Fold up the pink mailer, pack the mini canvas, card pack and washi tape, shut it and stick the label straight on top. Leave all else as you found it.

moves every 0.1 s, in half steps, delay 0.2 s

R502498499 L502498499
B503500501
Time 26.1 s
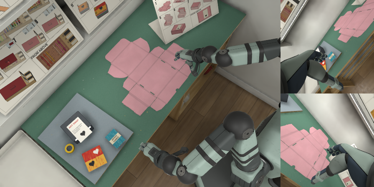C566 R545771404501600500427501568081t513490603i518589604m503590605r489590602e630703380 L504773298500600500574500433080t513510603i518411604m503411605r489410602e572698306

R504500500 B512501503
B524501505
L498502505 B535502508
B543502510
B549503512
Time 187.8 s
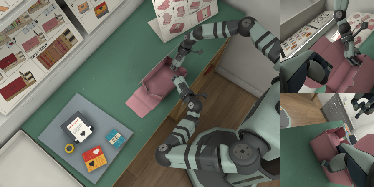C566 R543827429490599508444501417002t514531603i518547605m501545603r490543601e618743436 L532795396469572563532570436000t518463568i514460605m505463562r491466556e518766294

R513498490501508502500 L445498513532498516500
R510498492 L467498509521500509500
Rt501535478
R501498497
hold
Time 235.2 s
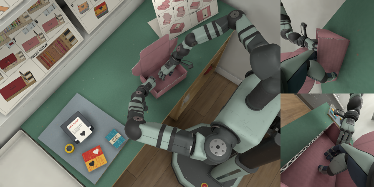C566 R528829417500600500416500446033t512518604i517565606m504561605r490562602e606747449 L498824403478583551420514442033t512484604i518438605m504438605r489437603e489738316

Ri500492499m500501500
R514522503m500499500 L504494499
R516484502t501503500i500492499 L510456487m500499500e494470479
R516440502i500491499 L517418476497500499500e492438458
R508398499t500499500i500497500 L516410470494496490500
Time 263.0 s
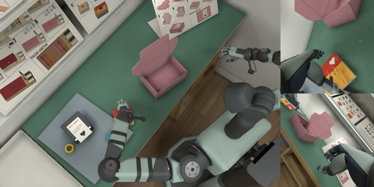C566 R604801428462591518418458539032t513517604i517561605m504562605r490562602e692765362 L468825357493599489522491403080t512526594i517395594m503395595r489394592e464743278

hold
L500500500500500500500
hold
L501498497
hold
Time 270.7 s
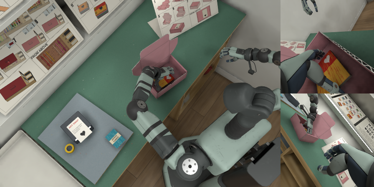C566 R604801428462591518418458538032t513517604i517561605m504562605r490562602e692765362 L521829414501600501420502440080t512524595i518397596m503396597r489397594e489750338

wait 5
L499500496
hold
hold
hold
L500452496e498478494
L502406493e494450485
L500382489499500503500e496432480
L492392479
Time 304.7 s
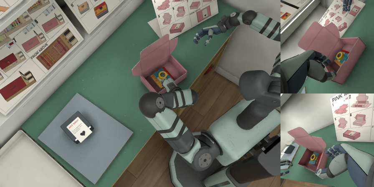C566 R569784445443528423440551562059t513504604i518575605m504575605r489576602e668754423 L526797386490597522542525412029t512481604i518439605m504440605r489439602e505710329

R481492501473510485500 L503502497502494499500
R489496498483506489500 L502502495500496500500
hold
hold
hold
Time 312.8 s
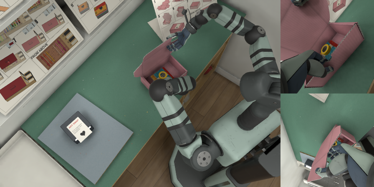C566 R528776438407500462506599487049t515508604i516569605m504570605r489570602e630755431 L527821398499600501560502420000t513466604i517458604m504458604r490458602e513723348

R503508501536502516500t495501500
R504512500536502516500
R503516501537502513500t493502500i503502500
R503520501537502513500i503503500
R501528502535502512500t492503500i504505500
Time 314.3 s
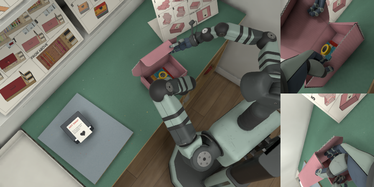C566 R530787438407499462484591539041t513510604i518560604m504566604r489565602e644765430 L527821398499600501560502420000t513466604i517458604m504458604r490458602e513723348

R522478474495500498500t499490501i500516502m500508501r500510500
R506482489475498490500t499489500m500507501
R496482500464498486500t499492499i500507500
R500482504464498484500t500495499r500502500e472488506
R529484525468494484500t500498500
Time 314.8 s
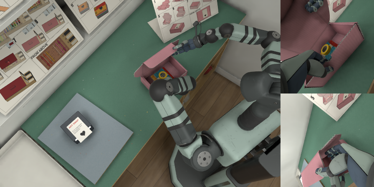C566 R533783433407500462486594532054t513506605i518572606m504572605r489573602e646761430 L527821398499600501560502420000t513466604i517458604m504458604r490458602e513723348

R555492547477488490500t500503500i500499500m500498500r500498500
R554500545500486500500t500506500i500496500m500495500r500495500
R539506528521488509500i500495500
R525510514532490516500t500505500i500495500m500495500r500495500
R519512510534490517500t500505500i500495500m500495500r500495500
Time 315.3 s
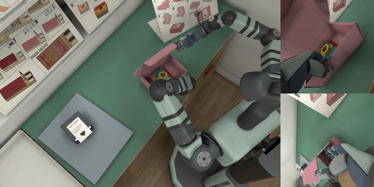C566 R543780441411500455491598517051t513507604i518571605m504570605r489571602e649759429 L527821398499600501560502420000t513466604i517458604m504458604r490458602e513723348

R516514509534490517500t500505500i500495500m500495500r500495500
R516512509534490517500t500504500i500495500m500495500r500495500
R516512509533490517500t500504500i500495500m500495500r500495500
R517512511533490517500t500504500i500495500m500495500r500495500
R517514511534490517500t500504500i500495500m500495500r500495500
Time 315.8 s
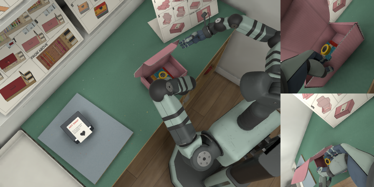C566 R548783443415502447474586544037t513513604i518563605m504563605r489563602e658762427 L527821398499600501560502420000t513466604i517458604m504458604r490458602e513723348

R517512511534490517500t500504500i500495500m500495500r500495500
R518512508532490516500t500504500i500495500m500495500r500495500
R518510508533490517500t500504500i500494500m500494500r500495500
R517510511534490517500t500504500i500494500m500494500r500495500
R515512511534490517500t500504500i500494500m500494500r500495500
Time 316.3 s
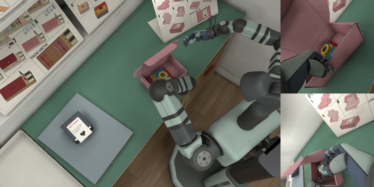C566 R554786446420506440458565563024t513519604i518555605m504555606r489555602e665764424 L527821398499600501560502420000t513466604i517458604m504458604r490458602e513723348

R514514514532490516500t500505500i500494500m500494500r500494500
R510514515532488516500t500505500i500494500m500494500r500494500e503516497
R505516519532488516500t500505500i500494500m500494500r500494500e496520500
R502518523532486516500t500505500i500494499m500495499r500494500
R498516522527488513500t500505500i500496499
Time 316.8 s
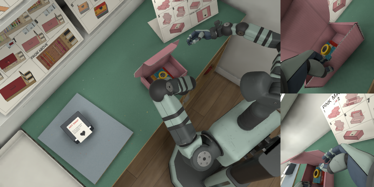C566 R558790449425513435443536574008t513525604i518546606m504546606r489547602e667767422 L527821398499600501560502420000t513466604i517458604m504458604r490458602e512723348

R496512519521490509500t499505500
R495510515515492505500t499505500
R493508516513492506500t500505500
R492514523516490507500t500506500
R484518532521488509500t501511496i499494498m500497499
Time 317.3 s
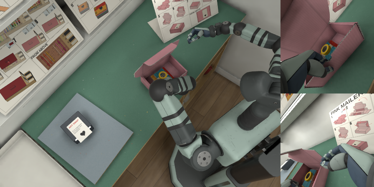C566 R558793454430520432433516573000t512532605i518542605m504542605r489542602e663769424 L527821398499600501560502420000t513466604i517458604m504458604r490458602e512723348

R472518539520490507500t503525487i498485493m500493496
R460516541515492505500t502517492i499489496m500495498
R462512534508496503500t502508497i499493497m500498499
R467508526t501499500i499498499m501500500
R464508523
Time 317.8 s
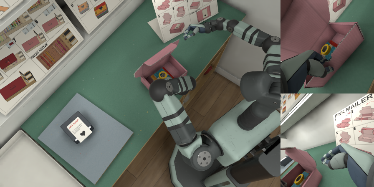C566 R552798463435526429426500568000t512539603i518542606m503541605r489542602e648771429 L527821398499600501560502420000t513467604i517458604m504458604r490458602e513723348

R455508522t501502499
R448506503
R448504482i501500500
R453504467
R456504464i500501500
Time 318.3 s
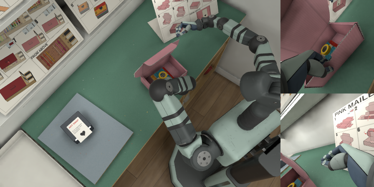C566 R541799467435526429426500568000t511534604i518540605m504541605r489542602e636772430 L527821398499600501560502420000t513467604i517458604m504458604r490458602e513723348

R456504464i500501500
R459504467t500503499
R474502478
hold
R497502499
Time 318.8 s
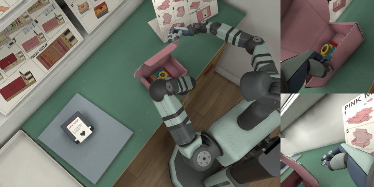C566 R530800458434526429426500568000t511534604i518540605m504541605r489542602e634774429 L527821398499600501560502420000t513466604i517458604m504458604r490458602e513723348

hold
R499500498499500498500
R506496493494498496500
R513490490487496494500t500502498
R516488487484494493500
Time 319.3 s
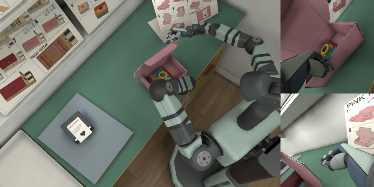C566 R530800457435526429427501568000t511534604i518540605m504541605r489542602e634773430 L527821398499600501560502420000t513466604i517458604m504458604r490458602e513723348

R516488487484494491500
R510494492
hold
hold
hold
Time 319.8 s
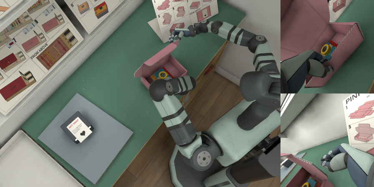C566 R534798455439521424424512564000t511533603i518540605m504541604r489542602e637771430 L527821398499600501560502420000t513466604i517458604m504458604r490458602e513723348

R497500499
R499500498
R509500495497500497500
R519502488493500494500i501502500
R518504486493502494500t500499500i501505501m500503501r500503500e525506497
R515506488495504493500t500493501i501511502m499509501r500508500
R510508487495504493500t500490501i501513501m500510501r500512500
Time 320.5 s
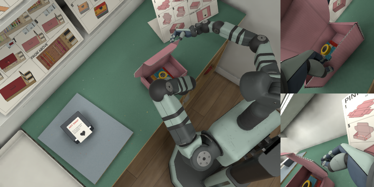C566 R536798453439520423425516564000t511533603i519540605m504541604r489542602e641771430 L527821398499600501560502420000t513466604i517458604m504458604r490458602e513723348

R508506488495502493500t500490501i501515501m500510500r500508500
R508508488493502494500t501493501i500512500r500505500
R508506488493504494500t501498501i499502499m500501500r500499500
R506508489496504495500t502497501i499501499m500502500r500502500
R502508489497504497500t501493500i499503499m500505500r500506500
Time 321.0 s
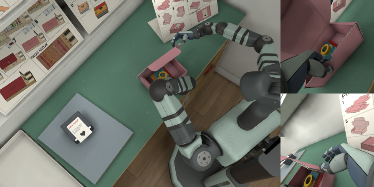C566 R539800450438520424428523565018t512524604i519556607m504553605r489553602e645772429 L527821398499600501560502420000t513466604i517458604m504458604r490458602e513723348

R498510490497504497500t501488500i499508500m500509500r500510500
R498508490496504495500t500485500i499509500m500511500r500511500
R498508488496504495500t500485500i500508500m500509500r500508500
R499508487497504497500t500487499
R500508489497504497500t499491499i500502500
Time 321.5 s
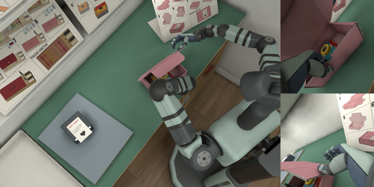C566 R540802448436520426431528567036t514515604i518563606m504563605r489564602e648772428 L527821398499600501560502420000t513467604i517458604m504458604r490458602e513723348

R498508490i500501500m500501500r500502500
R493506488503504501500t498492500i500504500m500504500r500505500
R487502484506508504500t497491500i500506500m500506500r500506500
R485500482509510507500
R482498481510508509500t496494499m500503500r500503500
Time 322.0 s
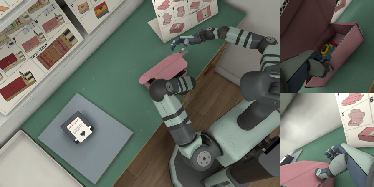C566 R539803445433520429434529570051t515505604i518569606m504568605r489569602e650773428 L527821398499600501560502420000t513467604i517458604m504458604r490458602e513723348

R473496476513506510500
R463492471513506510500t497499500i500499500m500498500r500498500
R465492475510504509500t498506501i500496500m500495500r500495500
R472494483507502506500t499511501
R479494489506500504500t499506500i500496500m500496500r500496500
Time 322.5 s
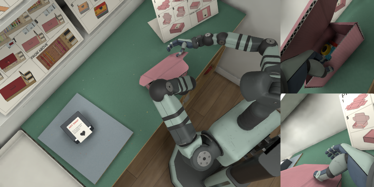C566 R533801440427521435437517576058t514501604i518572606m503571605r489572602e649776427 L527821398499600501560502420000t513466604i517458604m504458604r490458602e513723348

R480496488t499504500i500495500m500496500r500496500
R484498491503500501500t499505500i500493500m500495500r500495500
R489498494t499508500m500495500r500495500
R492498495t499510500i500494500m500495500r500494500
R492500495t499504500i500495500m500495500r500495500
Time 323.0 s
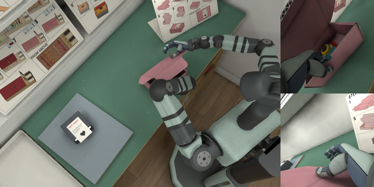C566 R528800438427521435437513576039t514512605i518563606m504564605r489564603e646777428 L527821398499600501560502420000t513466604i517458604m504458604r490458602e513723348

R490500495t499504500i500497500e493510498
R490500495t500508498i500494498m500497499r500495500
R489500494t501522493i499487496m500494498r500494500
R487500494t503534484i499479492m500489496r500494500
Rt504534480i499479491m500488495r500496500
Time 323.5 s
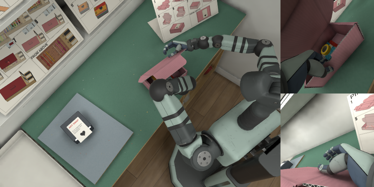C566 R527800437427521436437513576020t513524604i518555604m504558605r489557603e645777428 L527821398499600501560502420000t513466604i517458604m504458604r490458602e512723348

R489498494t504523486i500484493m500490497r500496500
R488498492t503513494i499486495m500496500r500496500
R488498492t502506497i499491497m500498501r500495500
R488498492t502501500i500493499m500499501r500495500
R488496492t500494502i499497500m500501501r500495499
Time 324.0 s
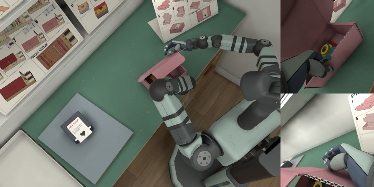C566 R526800437427521435436513576000t513544597i518546603m503546602r489550603e644777428 L527821398499600501561502420000t513466603i517457604m504458604r490458602e512723348

Rt500487505i500502502m500503503
R489498489m500502502r500498500
Rt500492503i500501501
R489500489t501511495i499491496m500496498
Rt504527485i498482491m501491496
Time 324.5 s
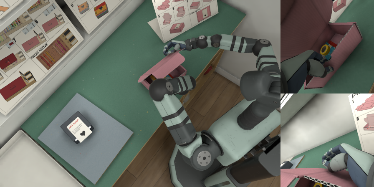C566 R526799438427521435436512576002t513533602i518548605m503548605r489544602e643777428 L527821398499600501561502421000t513466603i517457604m504458604r490458601e512723348

Rt505532478i498479488m501489494
Rt504521487i499485492m500494497
Rt503512493i499489495m500496499r500499500
Rt502505497i500493498m500498500
R493500492t501498500i501497500m500500501r500499500
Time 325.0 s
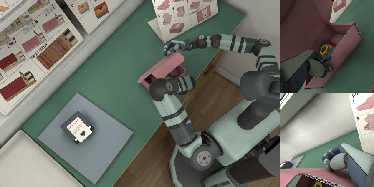C566 R525799438427521435436512576000t512542599i517544604m503544603r489544602e643777428 L527821398499600501561502421000t513466603i517457604m504458604r490458601e512723348

R500498504t499490503i499503502m500502501
R508498521
R521496543500500500500m500502501
R535496557500496500500t501503499i499496498m500499499
R550496568497490499500t501502500i500499499m500501500r500502500
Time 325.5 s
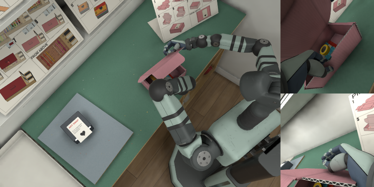C566 R526799440427521435436512576000t512534601i519546606m503545604r489543602e644776428 L527821398499600502561502421000t513466603i517457604m504458604r490458601e513723348

R562494572497486497500t500494502i500506501m500506501r500508500
R577490565493494494500t500487503i501512501m500510501r500512500
R583488547490504491500t500493503i500506501m500504501r500506500
R573490512490514491500t500494501i499505500m500504500r500505500
R554492485493518492500t500494500i499505500m500505500r500506500
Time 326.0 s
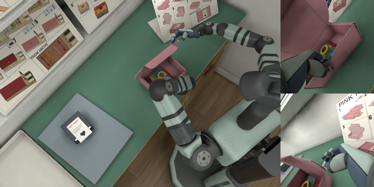C566 R543797457432520430432517571012t512527603i519552606m503552605r489551602e649770428 L527821398499600502561502421000t513466603i517457604m504458604r490458601e513723348

R529494480496514495500t501491500i499508499m500509500r500509500
R509498490t501490500i500510499m500510500r500510500
Rt500492501i500508500m500508500r500509500
Rm500505500
hold
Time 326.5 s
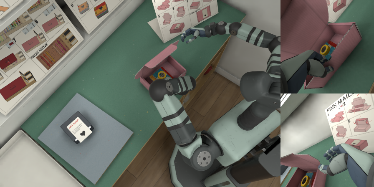C566 R552796456426520436440524577033t513517604i518562605m503562605r489562602e660769426 L527821398499600502561502421000t513466603i517457604m504458604r490458601e513723348

Rt500499500i500501500
hold
hold
R497500499
R496502501
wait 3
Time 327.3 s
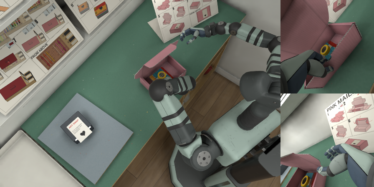C566 R552796456426520436440524577040t512513605i518566606m503566605r489566602e659769426 L527821398499600502561502421000t513466603i517457604m504458604r490458601e513723348

R484500491503500501500t500504500i500496500m500497500r500496500e490512502
R468500484503498503500t500506500i500494500m500493500r500495500
R460502479506498504500m500495500r500495500
R460502481507498506500t500505500i500494500m500495500r500494500
R460502481507498506500t500505500i500495500m500495500r500494500
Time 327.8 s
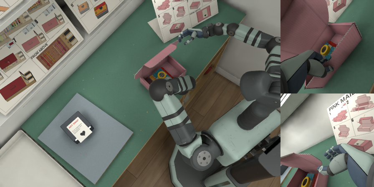C566 R547796454426520436439521577030t512518605i518560606m503560605r489562602e657771426 L527821398499600502561502421000t513466603i517457604m504458604r490458601e513723348

R463502482507498506500i500495500m500495500r500494500
R468502484506498504500t500505500i500494500m500495500r500494500
R479500489t500505500i500494500m500495500r500494500
R487500494t500505500i500494500m500495500r500494500
Rt500505500i500494500m500495500r500494500
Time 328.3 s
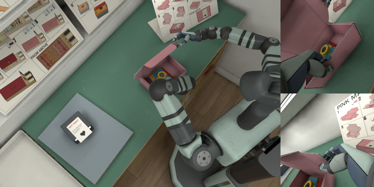C566 R539797450426520435437514576016t513524605i518552606m503553605r489553603e651773427 L527821398499600502561502421000t513466603i517457604m504458604r490458601e513723348

Rt500505500i500494500m500495500r500494500
Rt500506500i500493500m500495500r500499499
Rt500501500m500495500
Rm500495500
Rt500506498i499497499m500499499r501498499
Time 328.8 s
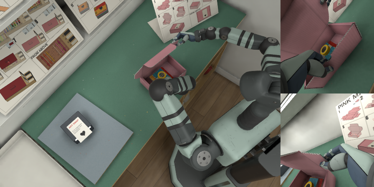C566 R538797450426520436437514576003t513530605i518543606m503546606r489549602e651773427 L527821398499600502561502421000t513466603i517457604m504458604r490458601e513723348

Rt501513496i499495498m500499498r501499500
Rt502516494i499493497m500498498
Rt502514495r500498499
Rm500496498
hold
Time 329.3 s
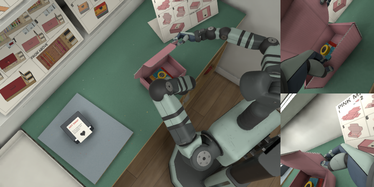C566 R538797450426520436437514576000t512532604i517542605m503546605r490549602e651773427 L527821398499600502561502421000t513466603i517457604m504458604r490458601e513723348

R501500497500502500500
R506502487500516500500
R510504477502530499500
R508502471506538504500
R500500472511536506500
R491496476516534507500
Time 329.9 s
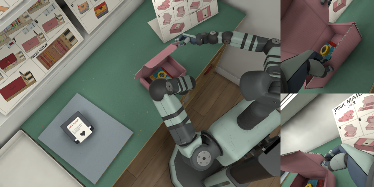C566 R540797447416521451452511587000t512532604i517542605m503546605r489550602e658774425 L527821398499600501561502421000t513466603i517457604m504458604r490458601e513723348

R481494478520532507500
R474492478524530508500e480538497
R470492479526528507500t502511497i500491496
R467492483526528507500
R465492488528526506500t502509497i499489495m501495498
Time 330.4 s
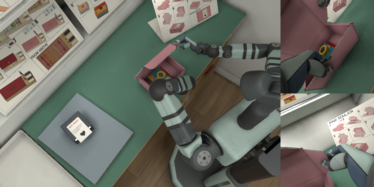C566 R537795445404522481479491597000t512534604i518544606m503546605r489549602e657781424 L527821398499600502561502421000t513466603i517456605m504458604r490459601e512723348

R462494491532524505500
R464496495530522501500t500508497i498490496
R474498495520514501500
R485498495509506501500m500499499
hold
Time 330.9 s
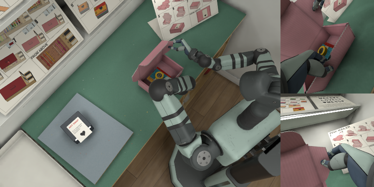C566 R530794445402520506499468595000t514534604i518547606m504543604r490547601e645791423 L526821398499600502561502421000t514465603i517456605m504458604r490461600e513723348

R493498494
hold
L508530493
R493498494498498501500 L508536493
R490502497486498501500t498507497i498487495
R487504501472498500500
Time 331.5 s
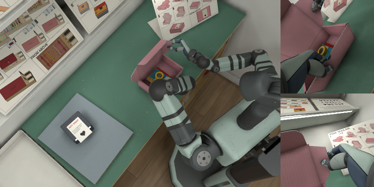C566 R530794445402520507500468595000t514534604i518547606m503544604r490547601e644791423 L526822398498600502561503421000t514465603i517456605m504458604r490461600e513724349

R486506501466498500500
R484504498470500501500t499507498i500485494m500499500
R480500488487506501500e477512496
R475496480504510500500i500487495
R469496476514512499500
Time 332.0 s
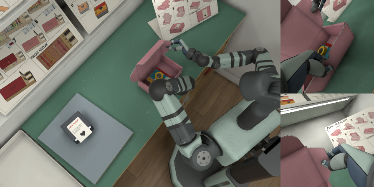C566 R528795446402520503501490599000t513534604i518546606m503545605r490547601e643790423 L526823398498600502561503421000t515465603i517455605m504458604r490461600e513724349

R469496480516510498500 L507526491
R477496485511506500500
hold
R493498494502500499500
hold
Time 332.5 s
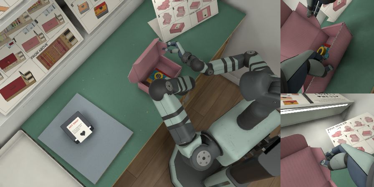C566 R523795443403520513510481598000t515533605i520546606m503544604r490547601e634794422 L526823398499600502561502421000t516464603i517455605m504458604r490461600e513724349

hold
R500498506496484501500t498513495i496483493m500498499 L507534491
R508500516490470502500t499515494i497484493m500497498r500499500 L506542493
R512502521487466501500t499505498i498495498m500499499r500499500 L506546493
R510502520489468500500t501500500i501501500m500502501r500501500 L506542493
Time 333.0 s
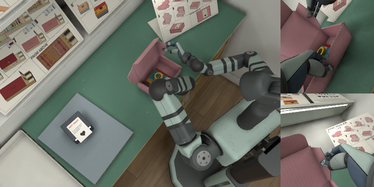C566 R524795444402521507504483599000t515532605i520544606m503543604r490547601e640791423 L526824398499600502561502421000t517464603i517455605m504458604r490461600e513726350

R507502519493472498500t502499500i503502500m500502501 L504542494
R507502519495474498500i502501500 L504544494e492536514
R514502518495474498500m500501500r500501500 L504536494497500497500
R521500522495474498500t500498500i501503500m500503500r500503500
R534502526497472497500t499494500i500507500m500506500r500507500
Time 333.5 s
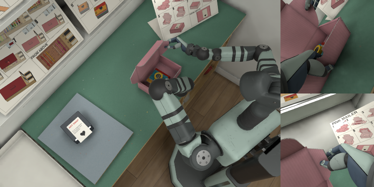C566 R526795448404520479477492597002t515531605i519547606m503545604r490548601e648783425 L526828399499600502561503421000t519464602i517455605m504459604r490462600e512729351

R541502529499468498500t499491500i499510500m500510501r500510501e530482499
R532506537499466498500t499491500i499509500m500510501r500510501e508486503
R512508542499462498500t499501500i498499500m500501501r500500501e476490509
R491506544500460500500t499502500i499498499m500499500r500499500
R477508539500460500500t499502500m500499500r500497500
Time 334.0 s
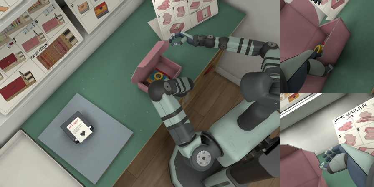C566 R535796454414521454452494587021t514522605i519556606m503555605r490558602e650778426 L526828399499600503561503420000t519464602i517455605m504459604r490462600e511729351

R460508529500464500500
R448506520499466498500r500498500
R457504510499476498500
R481500505500490500500r500499500
hold
